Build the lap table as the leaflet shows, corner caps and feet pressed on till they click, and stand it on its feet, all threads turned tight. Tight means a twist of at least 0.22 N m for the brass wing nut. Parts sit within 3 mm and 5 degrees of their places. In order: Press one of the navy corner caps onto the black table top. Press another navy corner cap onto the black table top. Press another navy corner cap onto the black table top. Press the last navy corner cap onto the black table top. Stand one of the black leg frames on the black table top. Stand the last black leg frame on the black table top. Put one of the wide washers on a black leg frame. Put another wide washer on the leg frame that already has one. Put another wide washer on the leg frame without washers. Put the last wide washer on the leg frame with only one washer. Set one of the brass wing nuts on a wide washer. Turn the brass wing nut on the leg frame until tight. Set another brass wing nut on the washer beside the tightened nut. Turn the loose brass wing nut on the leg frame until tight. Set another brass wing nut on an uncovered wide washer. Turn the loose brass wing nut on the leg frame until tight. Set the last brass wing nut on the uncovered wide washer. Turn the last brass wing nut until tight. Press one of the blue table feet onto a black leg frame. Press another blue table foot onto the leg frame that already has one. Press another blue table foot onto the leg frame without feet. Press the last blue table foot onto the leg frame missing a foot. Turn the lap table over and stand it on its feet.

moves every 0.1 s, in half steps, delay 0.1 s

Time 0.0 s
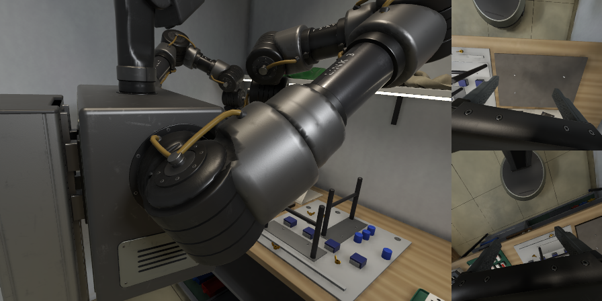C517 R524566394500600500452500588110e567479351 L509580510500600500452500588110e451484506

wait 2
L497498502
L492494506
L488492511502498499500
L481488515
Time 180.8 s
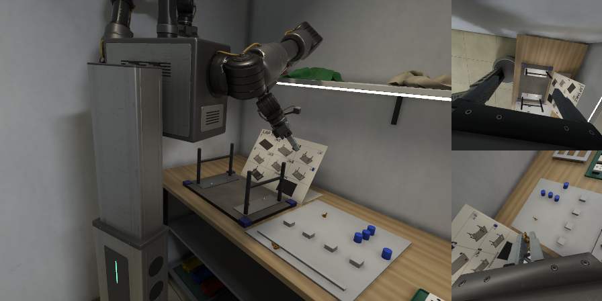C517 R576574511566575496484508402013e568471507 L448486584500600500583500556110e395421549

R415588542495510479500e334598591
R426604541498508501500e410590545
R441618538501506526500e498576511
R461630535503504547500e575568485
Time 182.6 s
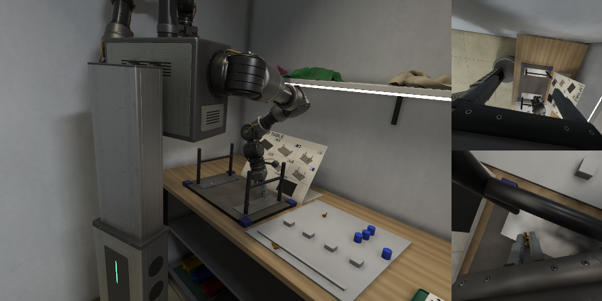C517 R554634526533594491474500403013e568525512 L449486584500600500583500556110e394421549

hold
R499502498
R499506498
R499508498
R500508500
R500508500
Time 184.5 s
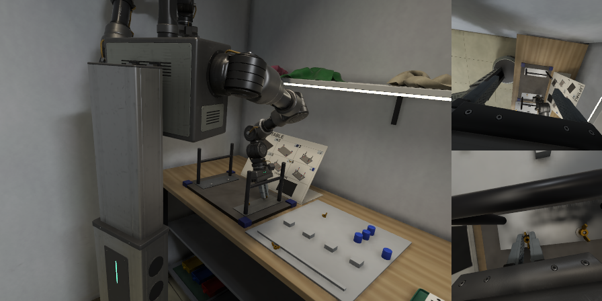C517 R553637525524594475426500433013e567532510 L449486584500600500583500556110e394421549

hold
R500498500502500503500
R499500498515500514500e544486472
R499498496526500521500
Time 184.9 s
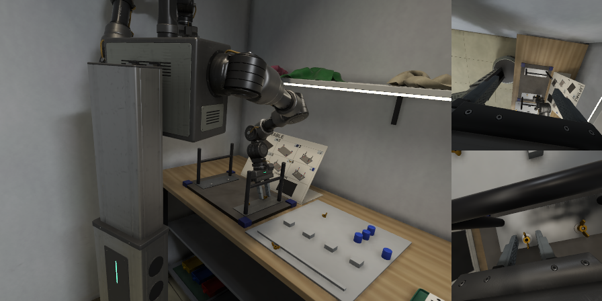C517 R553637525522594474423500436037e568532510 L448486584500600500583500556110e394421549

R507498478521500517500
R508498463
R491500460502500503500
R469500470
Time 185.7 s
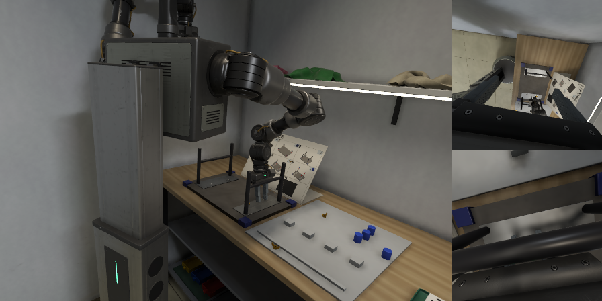C517 R547636518512598487423501436037e579531500 L449487585500600500583500556110e394421549

R486498556
R520498540e492488513
R538500520
R542500500
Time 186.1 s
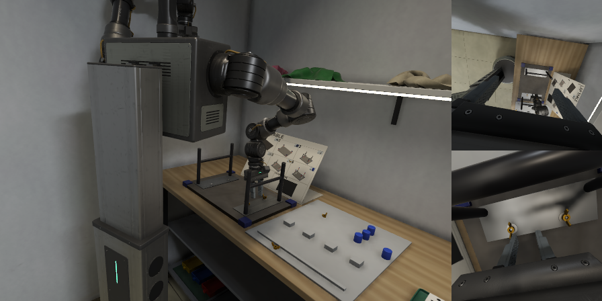C517 R544636527511598486423500436036e573531506 L448487585500600500583500556110e394421549

R543500468
R542500444
R514500444
R480500460
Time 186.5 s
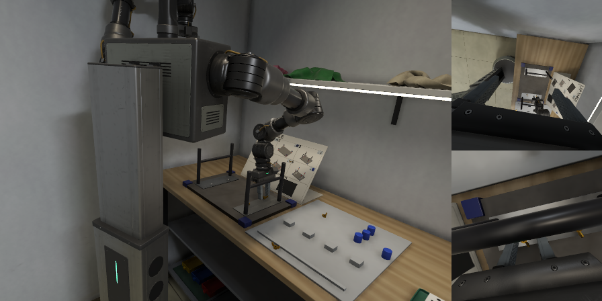C517 R553636522511599487423500436037e580530500 L449487585500600500583500556110e394422549

R462500480
R457500498
R454500529e460502537
R460500555
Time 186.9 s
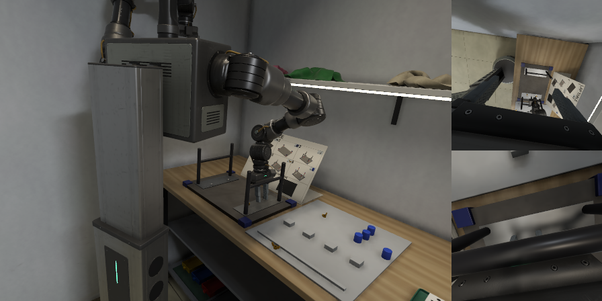C517 R547636518512598487423501436037e579531500 L449486584500600500583500556110e395422549

R486498556
R520498540
R538498520
R543500502
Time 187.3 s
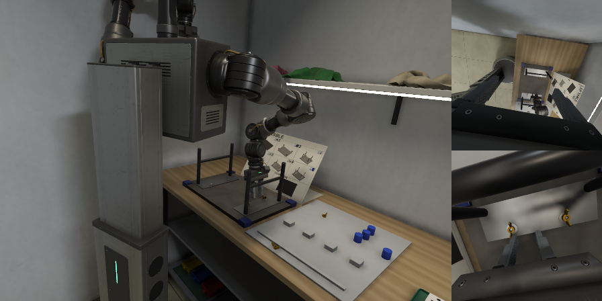C517 R544636527511598486423500436036e573531506 L448487585500600500583500556110e394421549

R542500469
R539500444
R513500442
R480500460
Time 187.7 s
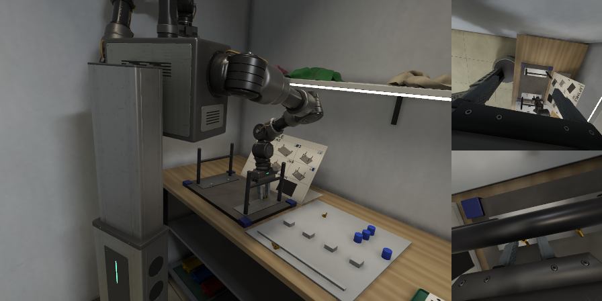C517 R553636522511599487423500436037e580530500 L448487585500600500583500556110e394421549

R464500479
R457500498
R456500531e460502537
R460500555
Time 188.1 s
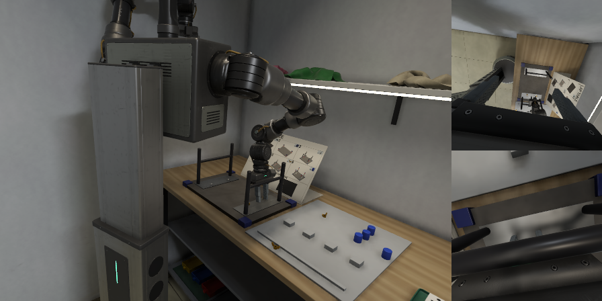C517 R547636517511598487423501436037e579531500 L449486584500600500583500556110e394421549

R487500555
R520500540
R538498520
R539498504
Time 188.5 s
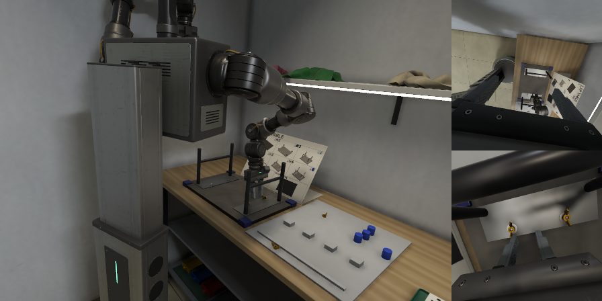C517 R545636527511598486423500436036e573531506 L448487585500600500583500556110e394421549

R534500489
R525500480
R512500482
hold
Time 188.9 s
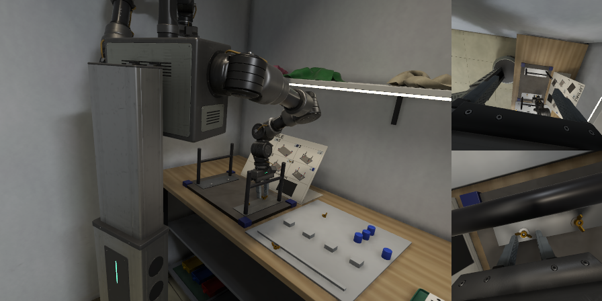C517 R551636526511599487423500436037e577530503 L449486584500600500583500556110e394421549

hold
R511500478
R517500461
R500500458
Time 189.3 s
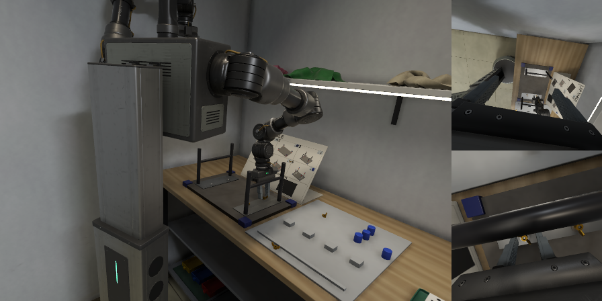C517 R552636524511598487423500436037e579530501 L448487585500600500583500556110e394421549

R474500467
R463500482e485506513
R458500500e474502525
R456500531e462502536
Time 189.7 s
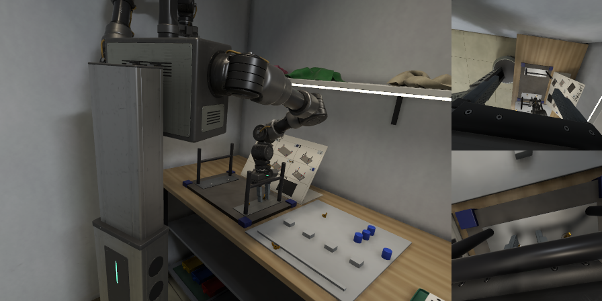C517 R549636517512598487423501436037e580530499 L449486584500600500583501556110e394421549

R459500553e454506539
R486500556
R522500538
R538498520
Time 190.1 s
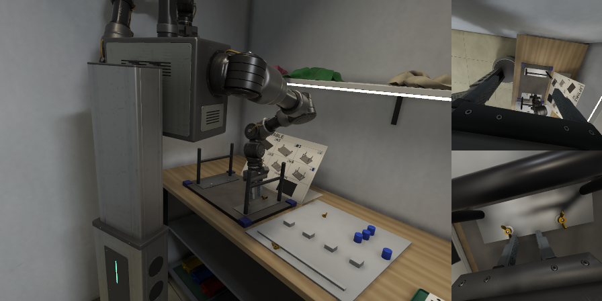C517 R543636525511598486423500436036e573531506 L448486584500600500583500556110e394421549

R539498504
R535500490
R525500480499496498500
R517502486492476491500
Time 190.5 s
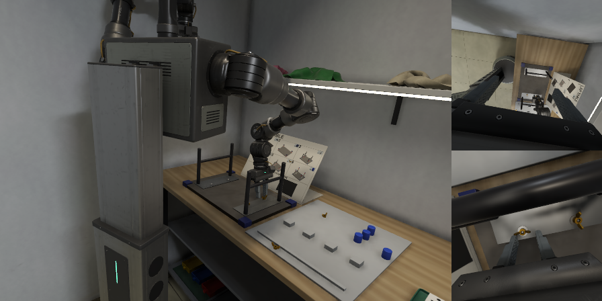C517 R550636527511599487423500436037e576530503 L449486584500600500583500556110e394421549

R517504496487456485492
R509506503486442480500
R505504504488442479464e445498543
R501502504494464487500
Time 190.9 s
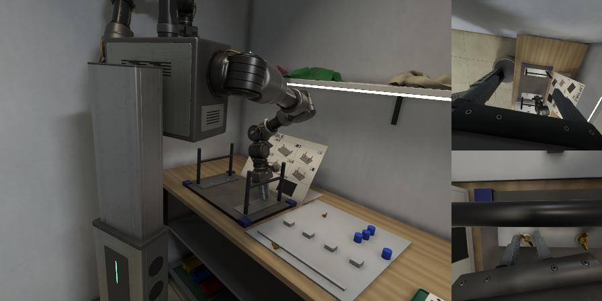C517 R553637525523596484443500418028e571530508 L449486584500600500583500556110e394421549

R498500501497486495500
hold
hold
hold
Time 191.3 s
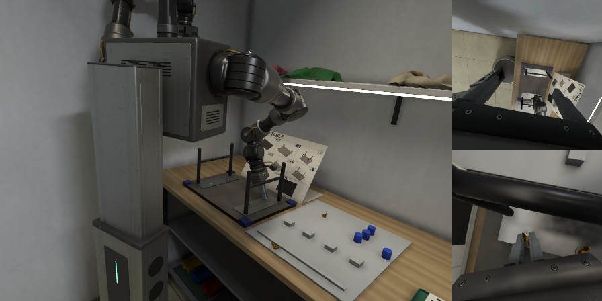C517 R553637526532594486458500409012e566529512 L449486584500600500583500556110e394421549

hold
hold
hold
R499500498500516500500
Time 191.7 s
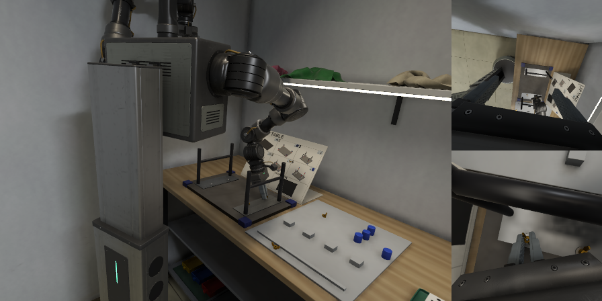C517 R553637526532594485458500409012e566529512 L449486584500600500583500556110e394421549

R499500498500532500500
R499500498500540500500
R499500498500540500500
R499500498500540500500
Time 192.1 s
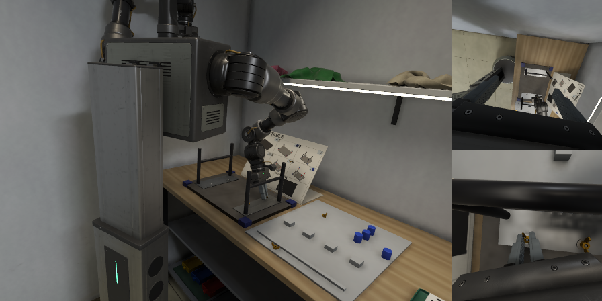C517 R553637526529594480442500419012e566531511 L449486584500600500583500556110e394421549

R499500498500540500500
R499500498500540500500
R499500498500540500500
R499500498502532499500
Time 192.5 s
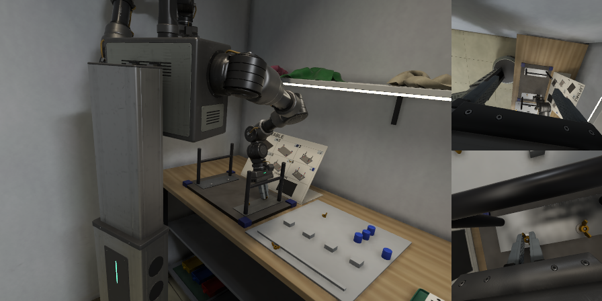C517 R553637525522594472422500438012e567533510 L449486584500600500583500556110e394421549

R499500498502522499500
R499500498502516499500
R499500498500514500500
R499500498500516500500e501494502
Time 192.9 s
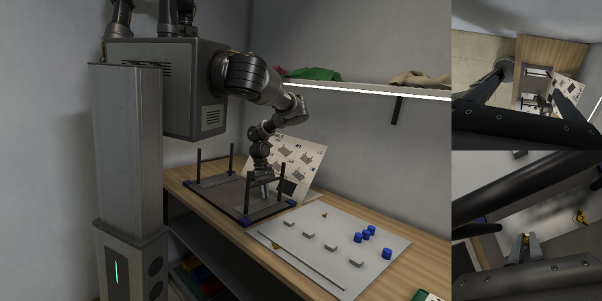C517 R553637525517594470412500452012e568534509 L449486584500600500583500556110e394421549

R499500498500516500500
R499500498502516499500
R499500498502516499500
R500500500500498500500
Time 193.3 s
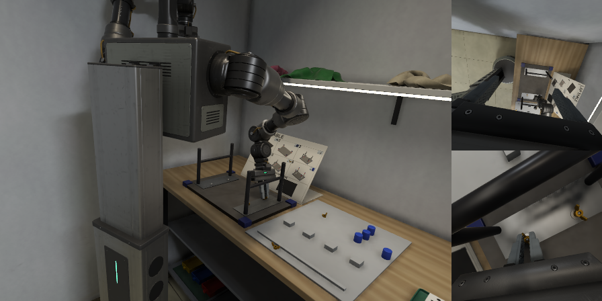C517 R553637525514594468408500460012e568533509 L449487585500600500583500556110e394421549

hold
hold
hold
hold
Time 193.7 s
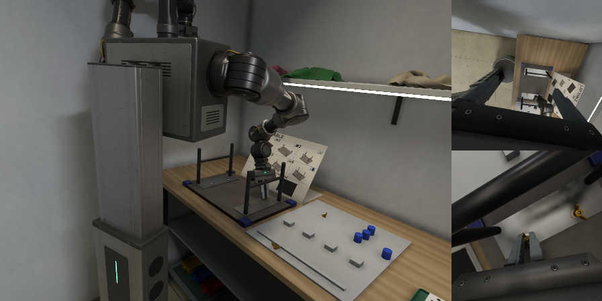C517 R553637525514594468409500460012e568533509 L449486584500600500583500556110e394421549

R500500500500498500518
hold
hold
hold
R500496500
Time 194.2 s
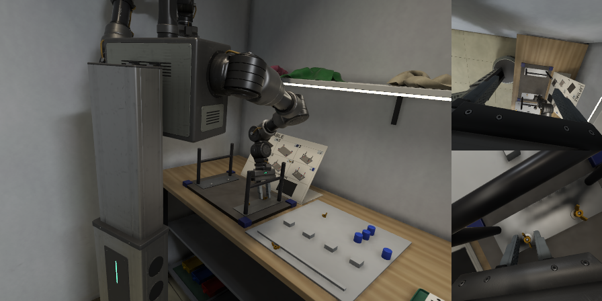C517 R553637525514594468409500459030e568533509 L449486584500600500583500556110e394421549

R500490500
R502482499
R500478500
R500476500e505474507
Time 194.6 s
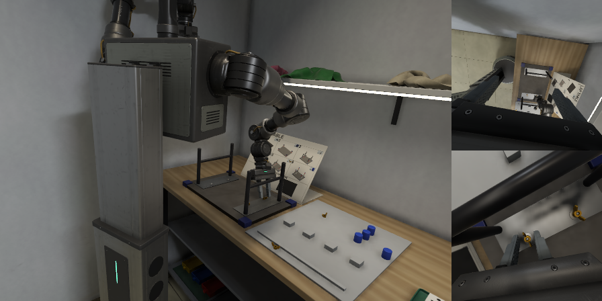C517 R553636525514594468409500459030e569532509 L449486584500600500583500556110e394421549

R500476500e501468512
R499476498499498498500e500470510
R499476498499496498500e496474512
R501474497498494497500e495472511
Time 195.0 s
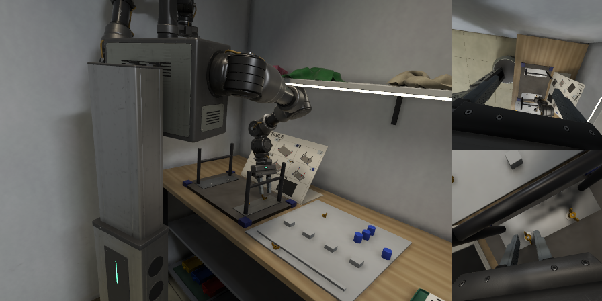C517 R553631525515594468409500458030e569526511 L449486584500600500583500556110e394421549

R502468496494492495500e487466516
R504456495490488490500e472456529
R505430489481478479500e443438547
R509404484472466471500e410414560
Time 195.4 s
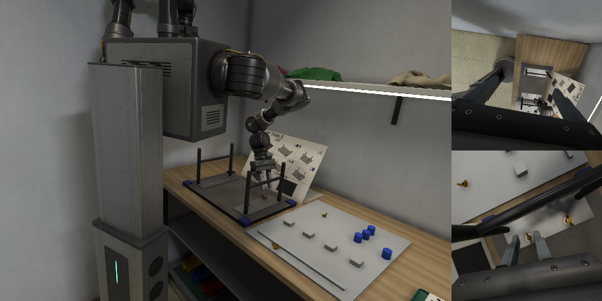C517 R553624524521592466412503453030e566519514 L449486584500600500583500556110e394421549

R518384477466456468500e395400559
R529376472465448471500e400392542
R544376472473446485500e446386513
R559386473483446504500e511374478
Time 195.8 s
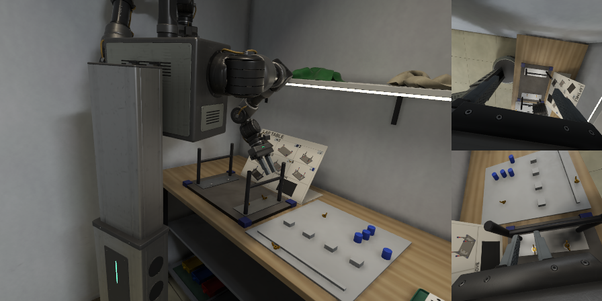C517 R557601520550576459431506428030e548499526 L448487585500600500583500556110e394421549

R577402474497446524500e590370433
R587420474509446538500e647380386
R591448476518446543500e673406346
R589480477521444541500e678458321
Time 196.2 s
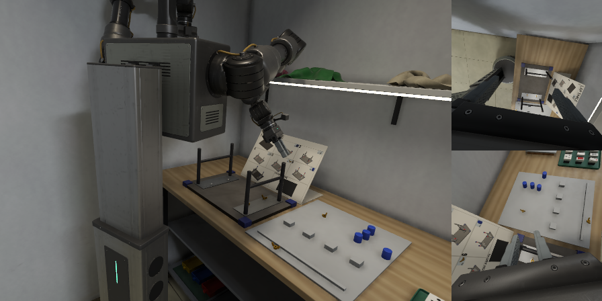C517 R571580515553582477465497407030e562473513 L448487585500600500583500556110e394422549

R584522478518446529500e671534318
R583558476510448518500e650604327
R581588473501452509500e613640351
R578602475497456502500e578646370
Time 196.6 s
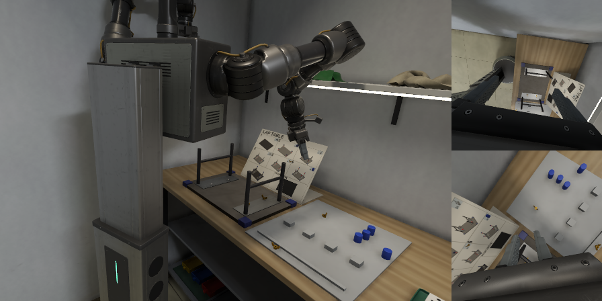C517 R589583510536593506503505400030e596477476 L448486584500600500583500556110e394422549

R572608474496458498500e550636390
R569610474495460496500e525610407
R565612474496460498500
R558612479496462498500e505576441
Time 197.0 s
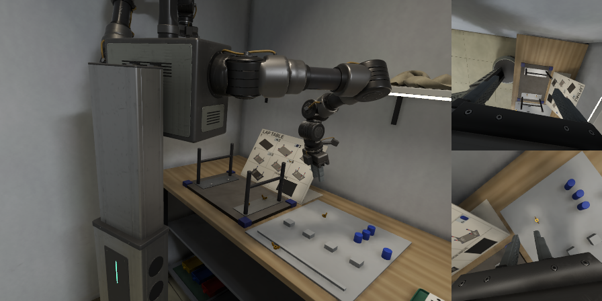C517 R604605505532594513533502406030e607504452 L449487584500600500583501556110e394422549

R542610483497468499500
R528600491498476501500
R512574496500486500500
R500546500
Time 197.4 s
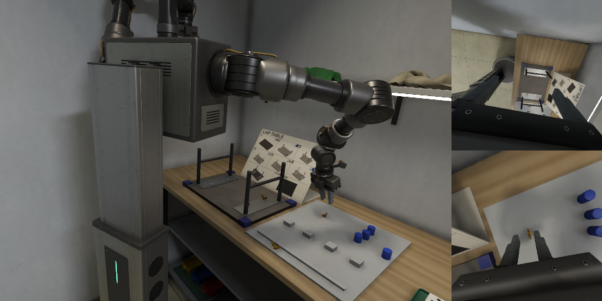C517 R614626501529594518553500415030e607517445 L449486584500600500583500556110e394421549

R496524501
R496512501
hold
hold
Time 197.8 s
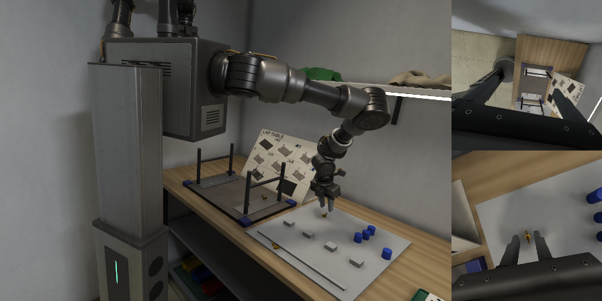C517 R614633501529594519555500417030e607521446 L449486584500600500583500556110e394421549

R500502500
hold
hold
R500502500
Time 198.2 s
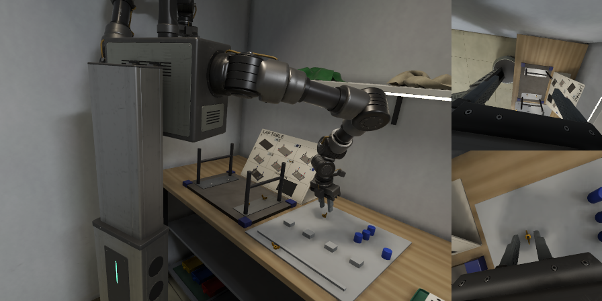C517 R614633501529594519555500417030e606522446 L449486584500600500583500556110e394421549

R500514500498498501500
R500526500
R500532500
R501530502501500502492
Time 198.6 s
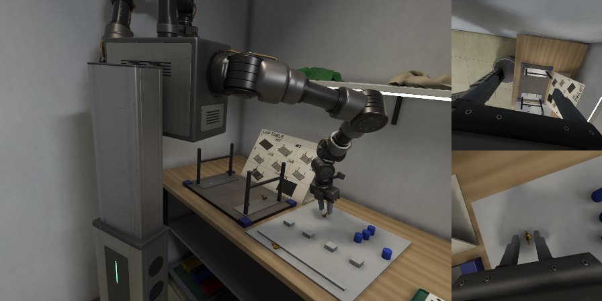C517 R614637501528594519556499417030e606523447 L449486584500600500583500556110e394421549

R500522500
R500512500
R499506498
hold
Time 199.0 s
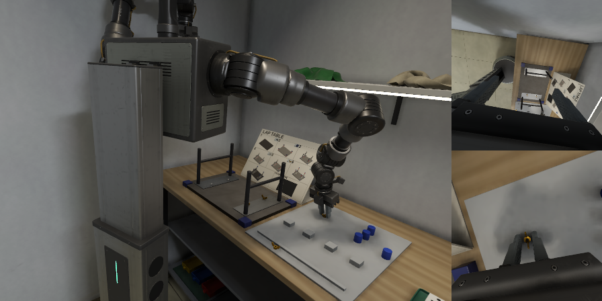C517 R614641501527594519556500417022e605526448 L449486584500600500583500556110e394421549

hold
R500500500500500500478
hold
hold
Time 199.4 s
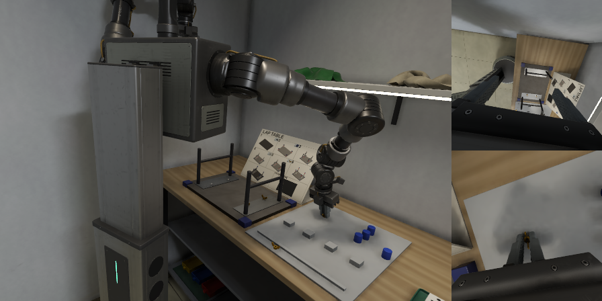C517 R614641501528594519556500417013e605527448 L449486584500600500583500556110e394421549

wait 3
R498482501502498499500
R494462502502494499500
R470442509502480499500
R441432517504466499500
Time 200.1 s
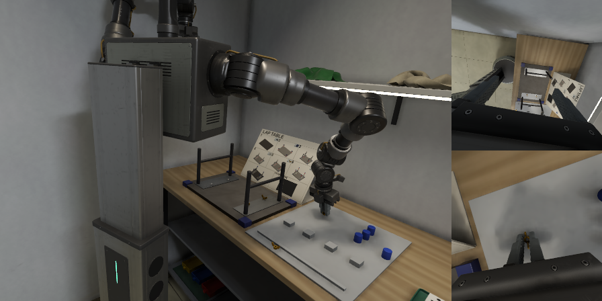C517 R614637501528594520558501418013e606524447 L449486584500600500583501556110e394421549

R415430525507454500500
R400432531509450499500
R392434534512448499500
R394434532513448498500
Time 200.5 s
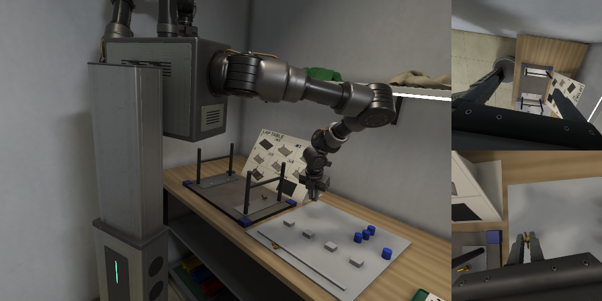C517 R598623506521593532579503439013e607518441 L449486584500600500583500556110e394421549

R394432532512448496500
R390432535512448496500
R390444538509446496500
R387458544507444495500
